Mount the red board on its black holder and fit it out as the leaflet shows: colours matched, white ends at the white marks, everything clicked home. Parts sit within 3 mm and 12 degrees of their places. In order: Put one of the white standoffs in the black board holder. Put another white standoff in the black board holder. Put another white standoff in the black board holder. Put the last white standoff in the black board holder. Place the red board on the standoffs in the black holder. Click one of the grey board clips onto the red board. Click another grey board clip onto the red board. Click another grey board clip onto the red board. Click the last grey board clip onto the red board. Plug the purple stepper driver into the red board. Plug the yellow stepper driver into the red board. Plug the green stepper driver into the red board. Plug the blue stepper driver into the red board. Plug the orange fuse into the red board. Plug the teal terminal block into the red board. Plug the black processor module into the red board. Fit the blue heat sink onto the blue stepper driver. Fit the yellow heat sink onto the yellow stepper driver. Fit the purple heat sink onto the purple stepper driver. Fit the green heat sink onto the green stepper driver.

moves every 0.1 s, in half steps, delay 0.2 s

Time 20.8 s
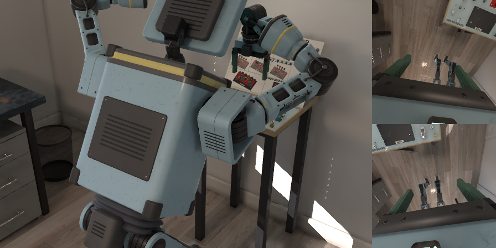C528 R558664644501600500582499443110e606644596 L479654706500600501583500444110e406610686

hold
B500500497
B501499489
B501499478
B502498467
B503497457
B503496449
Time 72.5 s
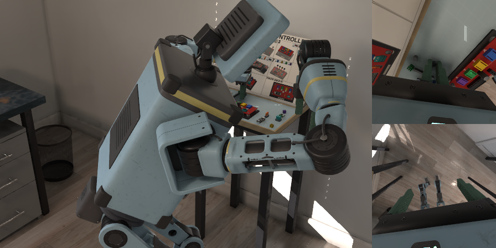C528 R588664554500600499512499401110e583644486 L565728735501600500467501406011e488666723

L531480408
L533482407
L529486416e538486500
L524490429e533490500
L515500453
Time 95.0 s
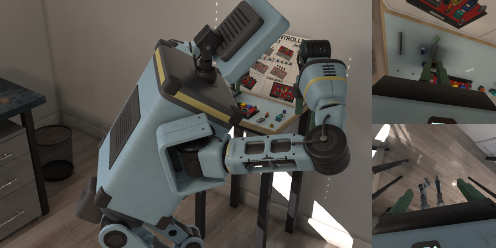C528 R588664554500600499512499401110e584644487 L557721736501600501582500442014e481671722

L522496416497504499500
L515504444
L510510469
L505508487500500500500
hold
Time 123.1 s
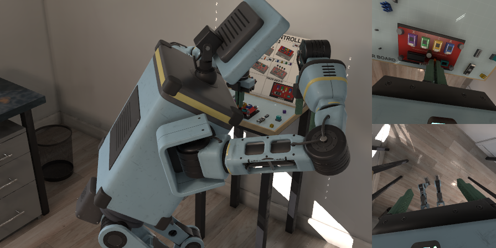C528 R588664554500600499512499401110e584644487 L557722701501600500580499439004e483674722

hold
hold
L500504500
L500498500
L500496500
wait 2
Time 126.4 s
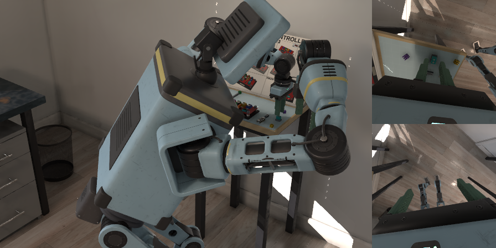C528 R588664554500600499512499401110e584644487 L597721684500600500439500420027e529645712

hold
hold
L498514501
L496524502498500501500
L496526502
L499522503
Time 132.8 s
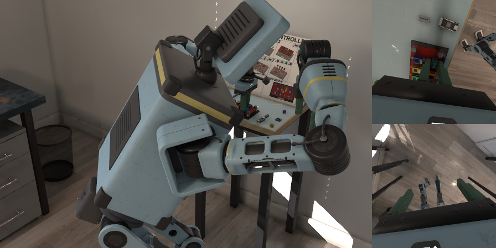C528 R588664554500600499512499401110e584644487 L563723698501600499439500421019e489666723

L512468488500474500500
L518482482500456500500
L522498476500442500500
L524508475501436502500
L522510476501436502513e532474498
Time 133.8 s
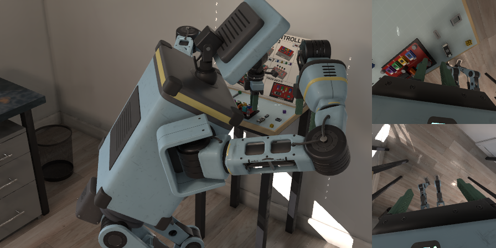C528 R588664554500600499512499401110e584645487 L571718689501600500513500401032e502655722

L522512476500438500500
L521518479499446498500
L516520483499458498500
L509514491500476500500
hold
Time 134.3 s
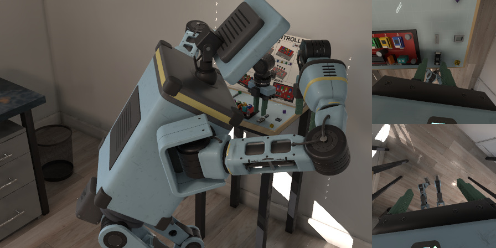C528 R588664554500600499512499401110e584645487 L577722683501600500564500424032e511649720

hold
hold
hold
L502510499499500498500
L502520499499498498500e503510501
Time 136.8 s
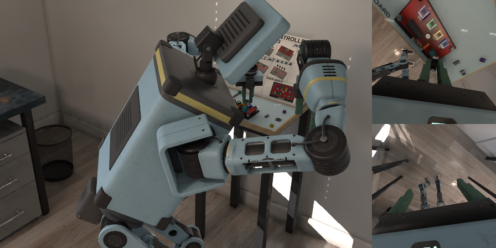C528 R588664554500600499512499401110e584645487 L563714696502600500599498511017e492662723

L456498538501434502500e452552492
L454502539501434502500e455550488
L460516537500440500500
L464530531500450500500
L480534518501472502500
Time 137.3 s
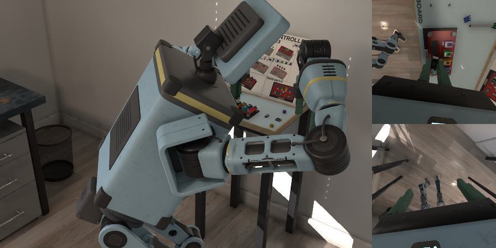C528 R588664554500600499512499401110e584644487 L551715707501600500571499571017e477680721

L494530505
L500518500
hold
hold
L500500500
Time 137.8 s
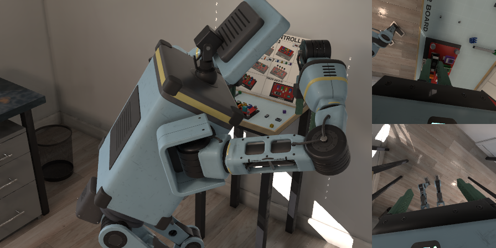C528 R588664554500600499512499401110e584644487 L548721709500600500561500579017e474684719

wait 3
L500502500502498499500
L502504499
L502504499502500499500
L500504500
L500506500
L500508500
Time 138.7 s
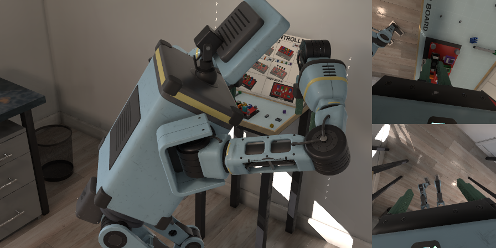C528 R588664554500600499512499401110e584644487 L548722709501600501561498579017e473684719

L500510500
L500512500
L500516500
L500518500
L500522500
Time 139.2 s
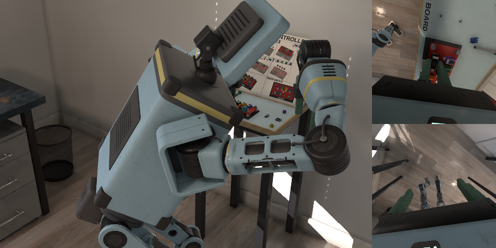C528 R588664554500600499512499401110e584644487 L548723709501600502561498579017e473684719

L500524500
hold
hold
L500508500
L500500500
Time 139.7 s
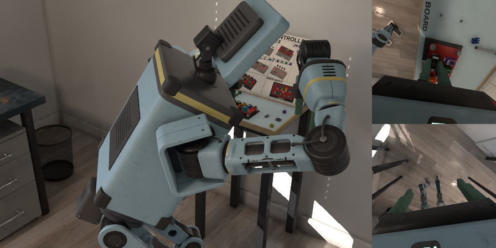C528 R588664553500600499512499401110e584644487 L548724709502600502561497579017e473685719

L499498498
hold
L500498500
hold
hold
hold
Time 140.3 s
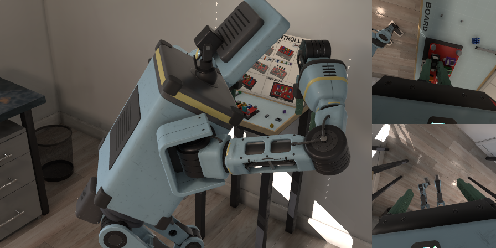C528 R588664554500600499512499401110e584644487 L548724709501600501561498579017e473685719

L500500500
L500502500500500500515
L500502500500500500507
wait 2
L500498500
L500488500
L501476502
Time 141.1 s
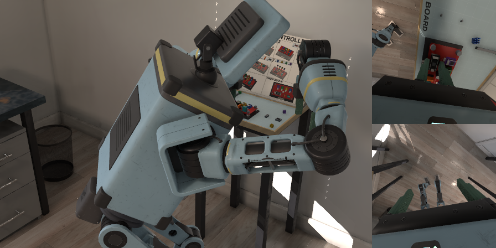C528 R588664554500600499512499401110e584644487 L548724709501600501561498579024e473685719

L501468515500496500500
L498468534500488500500
L499486563498476501500
L496506586498466501500
L495518597500462500500e496498500
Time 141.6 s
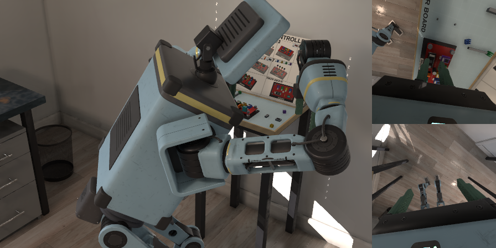C528 R588664554500600499512499401110e584644487 L548718713501600501558498581024e474684719

L495520593500466500500
L497524568500476500500
L498528538502486499500
L501520515503494501500
hold
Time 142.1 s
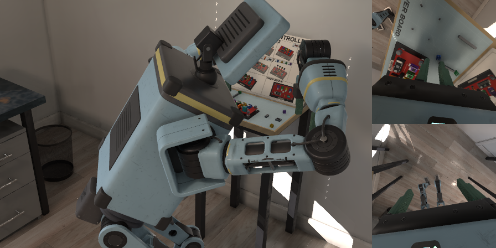C528 R588664554500600499512499401110e584645487 L547722735501600499532500595024e473684719

hold
hold
hold
L498512501499496498500
L497522499501492497500
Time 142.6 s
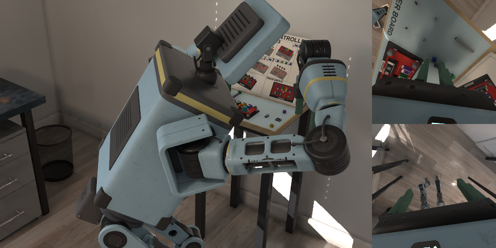C528 R588664554500600499512499401110e584645487 L547724737500600500529500596024e474684719

L497524499
L500518500
L500512500500498500500
L500506500500498500482
hold
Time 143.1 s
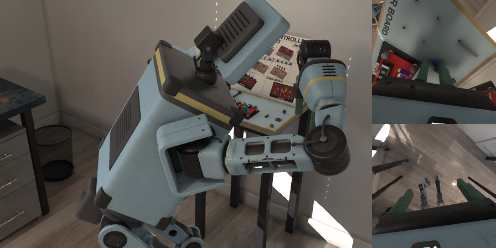C528 R588664554500600499512499401110e584645487 L547729737501600501526499597024e472686718

hold
hold
L502496499
L502480499
L503462496500504500500
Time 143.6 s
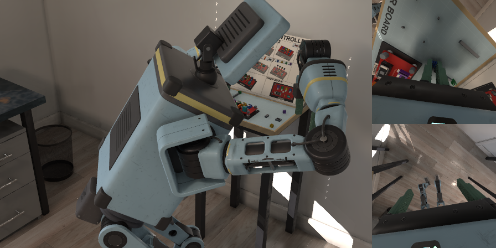C528 R588664554500600499512499401110e584645487 L547729737501600501525499597011e472686718

L509456487500526500500
L516462477500550500500
L521474470500560500500
L524486466498562501500
L526494466499564503500
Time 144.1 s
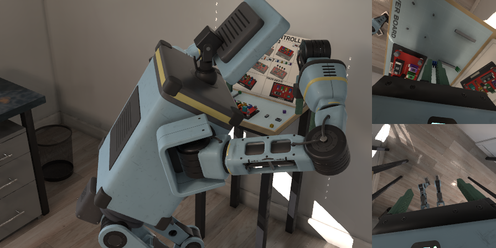C528 R588664554500600499512499401110e584645487 L549720733502600501548498588011e474684719

L524498466500564500500
L525498468500564500500
L523498469500562500500
L523498469500564500500
L521500470500562500500
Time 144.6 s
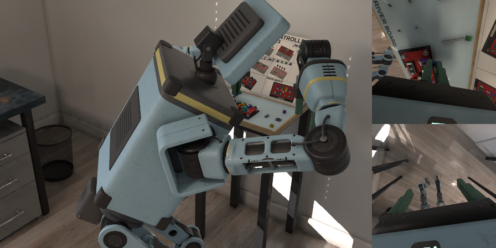C528 R588664554500600499512499401110e584645487 L556719724501600501589499545011e479678721

L523500469500562500500
L522498467498564501500
L524498466498564501500
L526498466499564498500
L527500463499564498500
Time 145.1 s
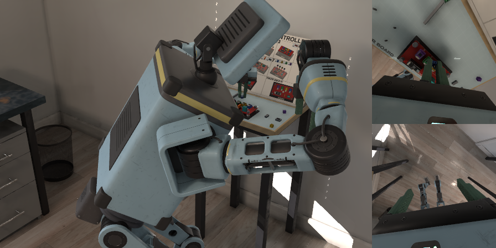C528 R588664554500600499512499401110e584645487 L562718716501600500599499487011e485671723

L525502464500558500500
L519508471500542500500
L514512482500526500500
L506508493500512500500
hold
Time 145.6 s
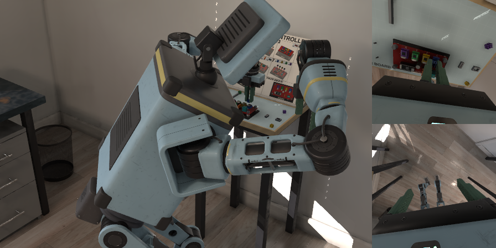C528 R588664554500600499512499401110e584645487 L568719707501600500581499442011e492663723

hold
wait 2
L500504500497498499500
L502506499495498498500
L500506500
L500506500
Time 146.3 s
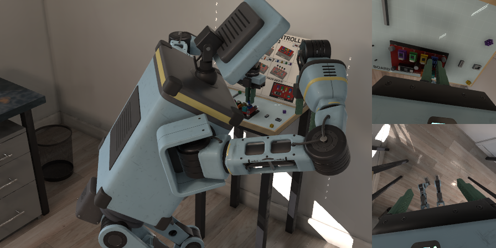C528 R588664554500600499512499401110e584645487 L569720706501600500579499439011e493662723

L500508500
L500508500
hold
hold
L500502500
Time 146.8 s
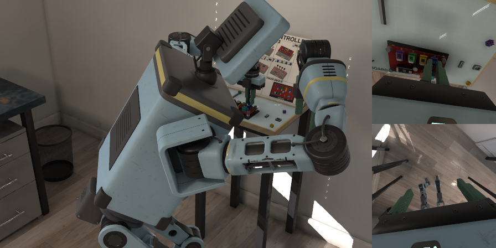C528 R588664554500600499512499401110e584645487 L569721706502600498580497440011e493662723

L500498500
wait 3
L502500499
L502500499500500500514
L500500500500500500507
hold
hold
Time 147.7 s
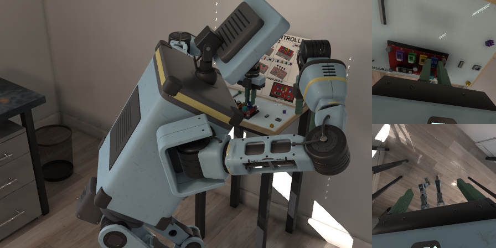C528 R588664554500600499512499401110e584645487 L569721706502600498580498440023e493662723

L500498500
L500488500
L503474496
L508466485500502500500
L518468467500504500500
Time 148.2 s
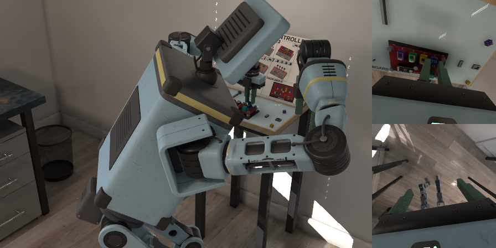C528 R588664554500600499512499401110e584645487 L569720706502600498580498440018e493662723

L531488443500506500500e546458494
L543508422503508501500e570454489
L547520413503512501500e582448481
L548522411500514500508e589452473
L547522413500512500500
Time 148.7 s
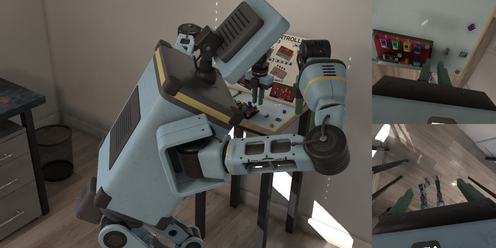C528 R588663554500600499512499401110e584644487 L577716692501600500576499435018e503653722

L546522416500510500500
L534524437500508500500
L521524461
L510514484
L505504496499500498500
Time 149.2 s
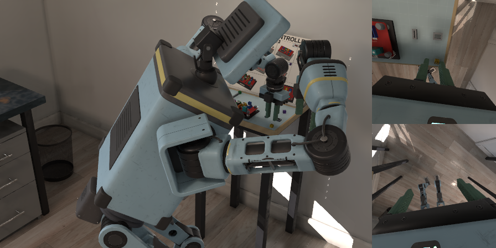C528 R588664554500600499512499401110e584644487 L588722672500600500570500428026e526643713

hold
hold
hold
L499512503499502498500
L499522503501502497500
L499526503
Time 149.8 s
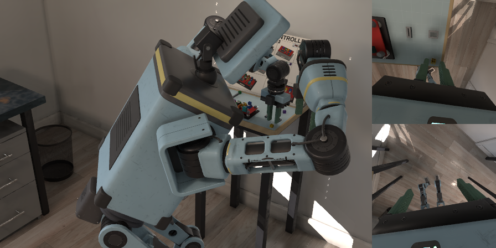C528 R588664554500600499512499401110e584644487 L589724671501600500569499428026e528643712

L500520500
L500512500
L500506500500500500481
hold
hold
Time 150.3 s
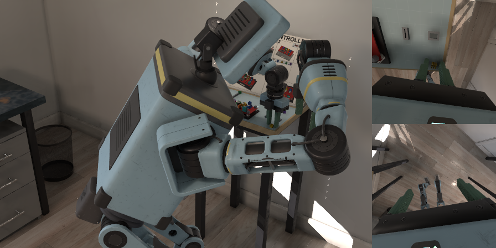C528 R588664554500600499512499401110e584644487 L589729671502600500569499428023e529645712

hold
L500496500
L500478500
L499456503500504500500
L489440519500524500500
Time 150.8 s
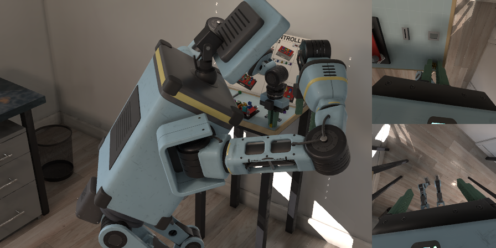C528 R588664554500600499512499401110e584644487 L588728671502600500569499428011e529645712

L477438535501544502500
L467458551501558502500
L461480563501564502500e432530530
L460496565501566502500e432544530
L461498563501568502500
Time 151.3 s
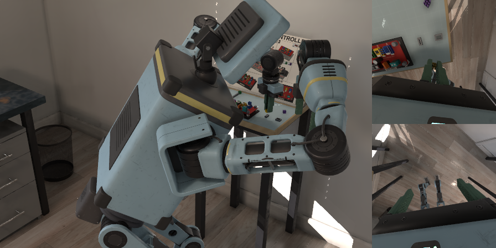C528 R588664554500600499512499401110e584645487 L582715681502600500534499406011e515645718

L462498560501568502500
L462500560501568502500
L461500563501566502500
L458500566501566502500
L459508564501562502500
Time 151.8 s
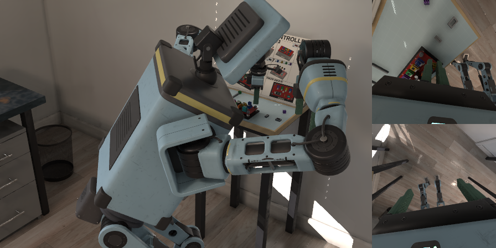C528 R588664554500600499512499401110e584645487 L573715696501600500478500402011e501655722

L465516557500554500500
L480524536500532500500
L493526512
L498518501503502501500
hold
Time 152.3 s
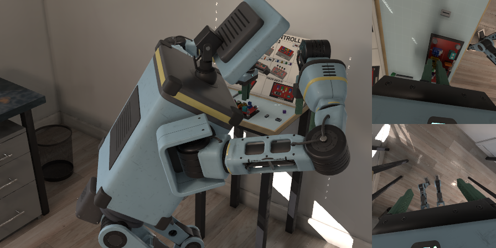C528 R588664554500600499512499401110e584645487 L564718710501600499439500421011e488667723

hold
hold
hold
L502504499500502500500
L504506498
L502506499
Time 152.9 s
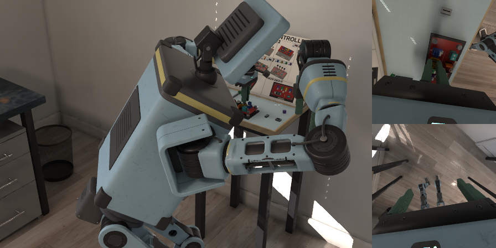C528 R588664554500600499512499401110e584645487 L564720710500600500439500421011e488667723

L502504499
L500506500
L500508500
hold
hold
